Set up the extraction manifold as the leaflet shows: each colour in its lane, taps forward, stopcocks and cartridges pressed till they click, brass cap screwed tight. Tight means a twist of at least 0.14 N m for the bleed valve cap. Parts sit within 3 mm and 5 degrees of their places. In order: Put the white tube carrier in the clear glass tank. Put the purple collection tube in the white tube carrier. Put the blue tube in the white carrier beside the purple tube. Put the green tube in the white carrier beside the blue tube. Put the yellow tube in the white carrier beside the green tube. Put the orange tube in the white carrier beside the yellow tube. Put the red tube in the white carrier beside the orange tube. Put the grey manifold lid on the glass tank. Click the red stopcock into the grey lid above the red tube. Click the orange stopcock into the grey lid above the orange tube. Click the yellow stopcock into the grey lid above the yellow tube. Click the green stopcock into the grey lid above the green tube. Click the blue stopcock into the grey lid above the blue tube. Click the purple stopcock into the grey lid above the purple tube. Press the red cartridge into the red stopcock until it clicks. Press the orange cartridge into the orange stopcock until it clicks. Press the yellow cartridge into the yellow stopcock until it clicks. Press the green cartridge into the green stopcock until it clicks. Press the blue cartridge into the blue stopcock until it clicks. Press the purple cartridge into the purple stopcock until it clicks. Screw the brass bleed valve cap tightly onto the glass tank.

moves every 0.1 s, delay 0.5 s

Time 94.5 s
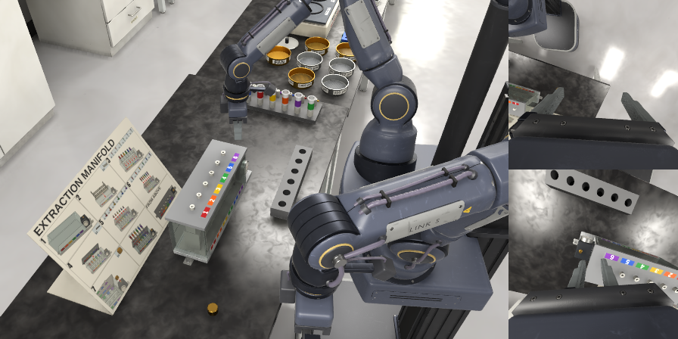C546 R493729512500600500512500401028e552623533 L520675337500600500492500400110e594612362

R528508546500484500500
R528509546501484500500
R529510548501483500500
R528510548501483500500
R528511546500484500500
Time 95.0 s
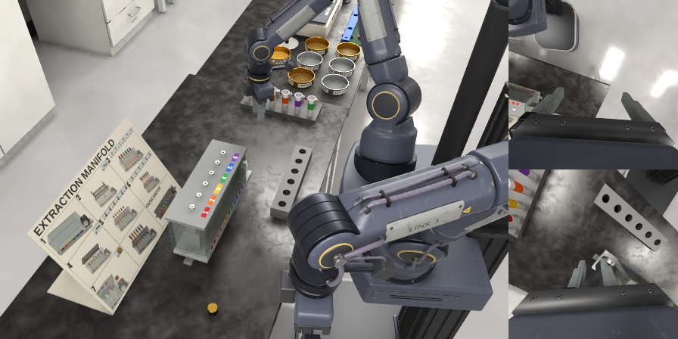C546 R507733538500600500541500409028e566622541 L520674337500600500492500400110e594612362

R527512546500484500500
R528513547500483500500
R527514545501484500500e513514519
R527515545501484500500
R527517545500484500500
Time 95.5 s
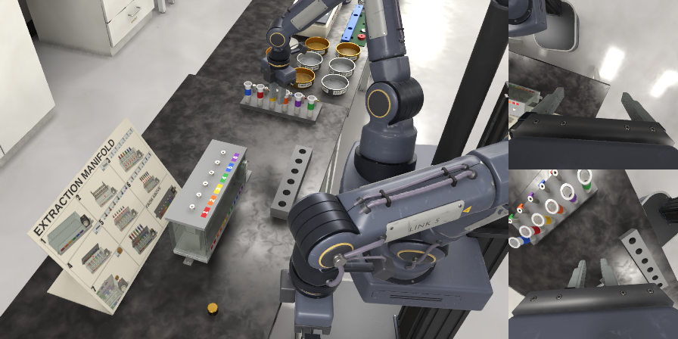C546 R522739563500600500566500425028e574623546 L520674337500600500492500400110e594612362

R526519545500484500500
R524522542501486500500
R519524532501489500500
R514525522501492500500
R507525511501495500500
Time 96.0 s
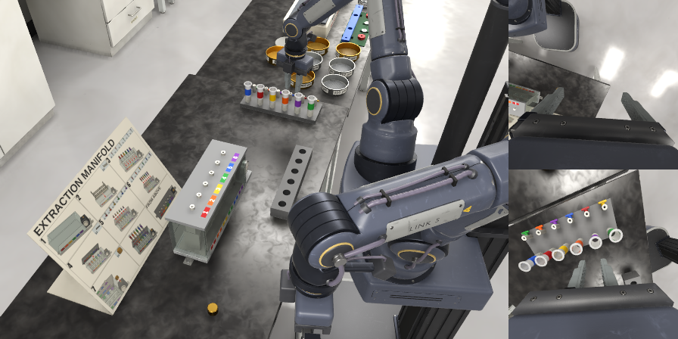C546 R537747587500600499585500448028e581631557 L520674337500600500492500400110e594612362

R503523503
R500514499
hold
hold
hold
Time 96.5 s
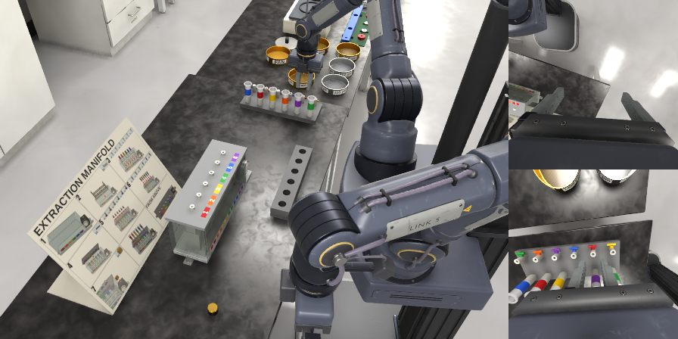C546 R546760603500600500594500465028e584644566 L520674338500600500492500400110e594612362

hold
hold
R500499499
R500499498
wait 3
R501508500
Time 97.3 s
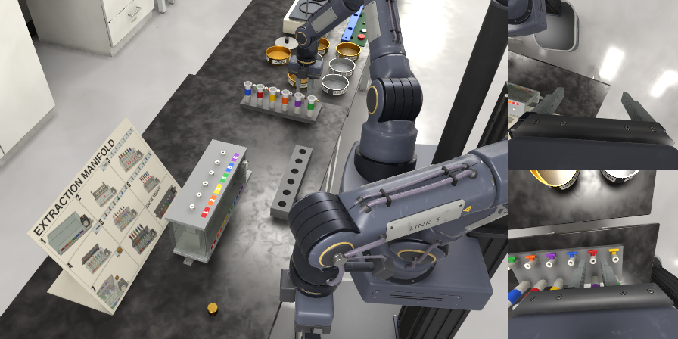C546 R545764603500600500594500465028e583646568 L520674338500600500492500400110e594612362

R501517500
R500521500
R500519500500501501500
R501511500
R501503500500500500500
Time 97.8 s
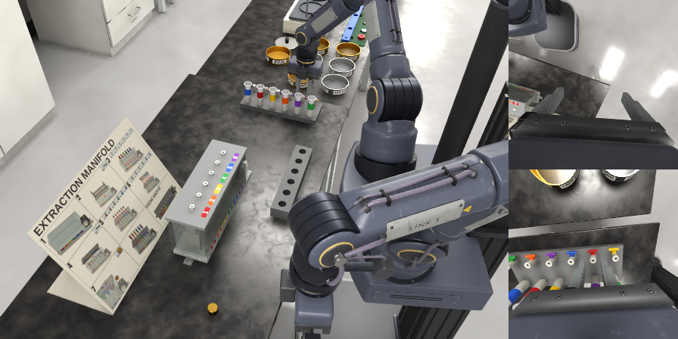C546 R545765602500600500594500465028e582647568 L520674338500600500492500400110e594612362

hold
R501499499500500500472
hold
hold
hold
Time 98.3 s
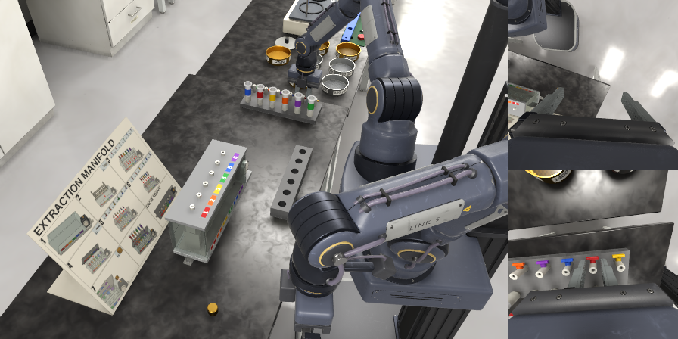C546 R545773603499600500593500464028e581652571 L520674338500600500492500400110e594612362

hold
hold
hold
hold
R500486500
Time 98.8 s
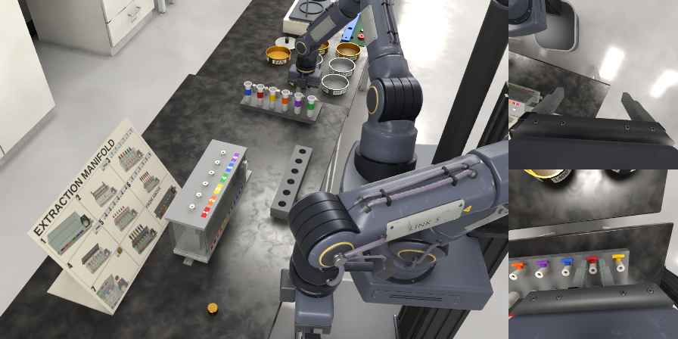C546 R545773603500600500593500464013e581652571 L520674338500600500492500400110e594612362

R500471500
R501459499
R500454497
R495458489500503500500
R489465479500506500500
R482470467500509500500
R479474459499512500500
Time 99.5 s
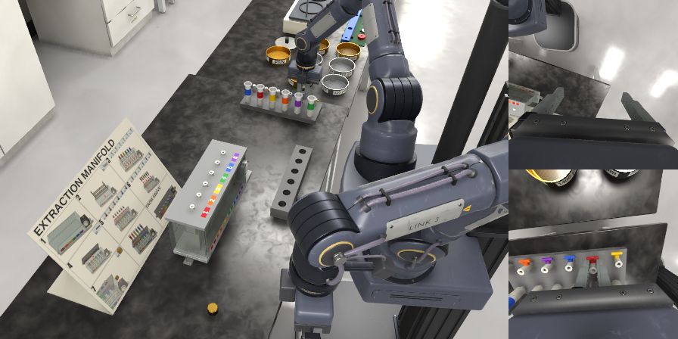C546 R545765603500600500593500464012e583645567 L520674338500600500492500400110e594612362

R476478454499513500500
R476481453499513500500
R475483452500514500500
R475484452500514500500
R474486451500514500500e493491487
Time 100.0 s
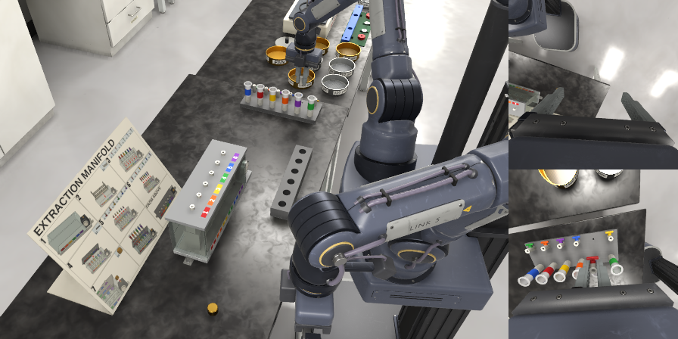C546 R540745592499600500589501455012e582630555 L520674338500600500492500400110e594612362

R475487451499514500500
R475488452499514500500
R474489451499514500500
R475490451500514500500
R475490451500515500500
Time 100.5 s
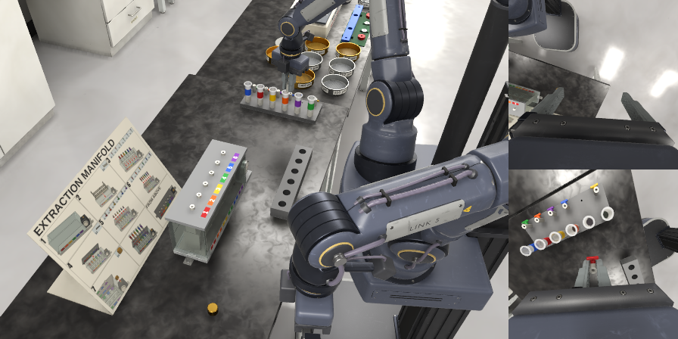C546 R526736567500600501575501434012e577622545 L520674337500600500492500400110e594612362

R475491451499515500500
R474492451499514500500
R474492451500514500500
R474492451500515501500
R475494452500515501500
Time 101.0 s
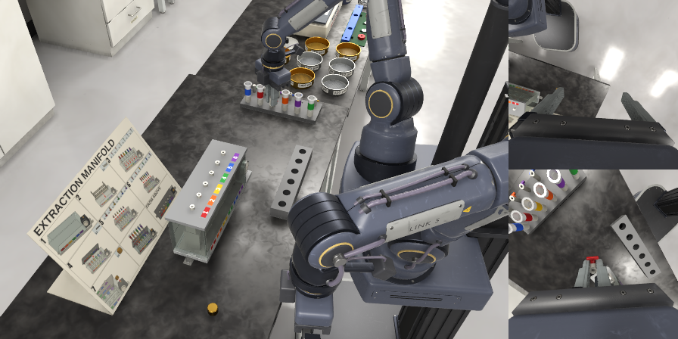C546 R512730541500600501556501417012e570620540 L520674337500600500492500400110e594612362

R475494452499514500500
R474495450499514500500
R475495450500515501500e468509482
R475496451500515501500e469510479
R474496450500515500500
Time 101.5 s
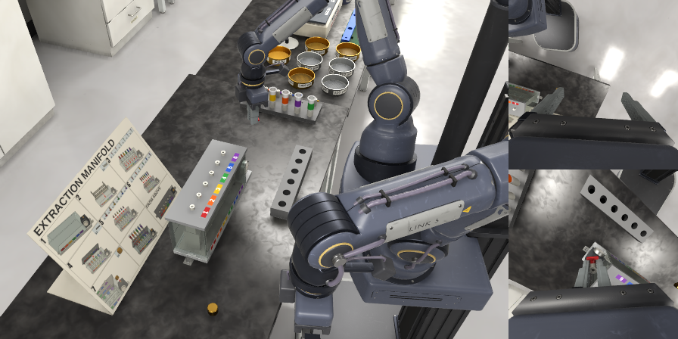C546 R498726515500600501531501405012e556622535 L520675337500600500492500400110e594612362

R474498451500514500500
R474499450500514501500
R475501452499514501500
R475502452499514501500
R475506452500514501500
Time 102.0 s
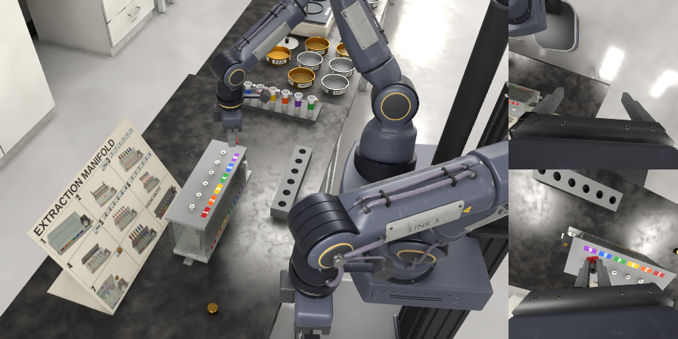C546 R483724489500600501505501400012e539626523 L520675337500600500492500400110e594612362

R477510456500513501500
R483514466500510500500
R489515480499506500500
R496511491499503501500
hold
